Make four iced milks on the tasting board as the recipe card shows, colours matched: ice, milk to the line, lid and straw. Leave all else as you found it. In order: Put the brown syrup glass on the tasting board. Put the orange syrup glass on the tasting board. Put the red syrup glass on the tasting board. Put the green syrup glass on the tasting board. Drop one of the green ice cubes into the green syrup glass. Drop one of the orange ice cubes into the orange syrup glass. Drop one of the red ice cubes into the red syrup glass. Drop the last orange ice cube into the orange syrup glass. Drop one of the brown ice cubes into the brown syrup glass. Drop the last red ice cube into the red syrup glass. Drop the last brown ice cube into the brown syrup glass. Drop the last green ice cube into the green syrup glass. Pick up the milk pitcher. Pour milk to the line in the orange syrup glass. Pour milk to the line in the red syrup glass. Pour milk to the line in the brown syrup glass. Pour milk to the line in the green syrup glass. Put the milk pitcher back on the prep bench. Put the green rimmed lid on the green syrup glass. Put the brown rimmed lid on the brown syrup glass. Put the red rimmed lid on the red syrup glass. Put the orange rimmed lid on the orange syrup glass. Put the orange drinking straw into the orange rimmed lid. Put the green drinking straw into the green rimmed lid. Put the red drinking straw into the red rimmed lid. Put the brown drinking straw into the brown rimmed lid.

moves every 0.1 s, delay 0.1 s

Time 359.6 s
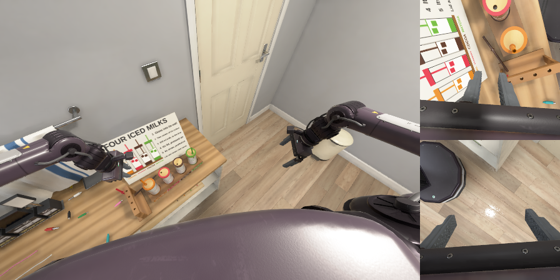C555 R589647332474596504516500599110e630551264 L407651309503599517518516403026e373552240

L461516477501514504500
L470513482500510503500
L479508487500507502500
L489504493
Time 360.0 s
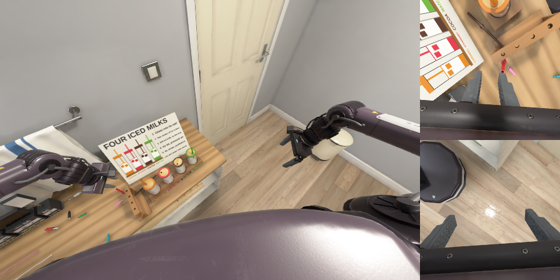C555 R589647332474596504516500599110e630551264 L392657300501599517499517401026e372552227

hold
hold
hold
hold
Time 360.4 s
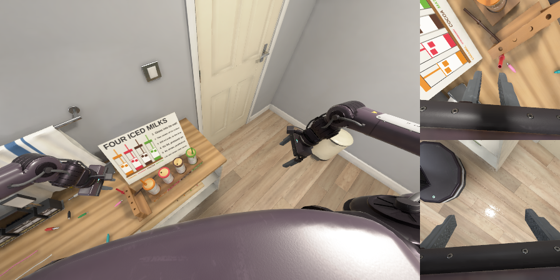C555 R589647332474596504516500599110e630551264 L390658299500599517497517401026e371552225

hold
L501500500
hold
hold
